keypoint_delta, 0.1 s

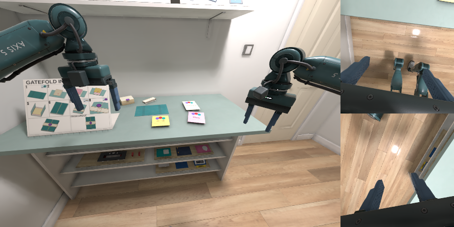R 313 237 336, -1 100 0, -70 0 71, 58. L -230 162 325, 0 100 0, 100 0 0, 110. Base. Camera 410, 0 50 87, 100 0 0

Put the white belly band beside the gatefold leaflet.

R538521525491501494509499510 L500500500
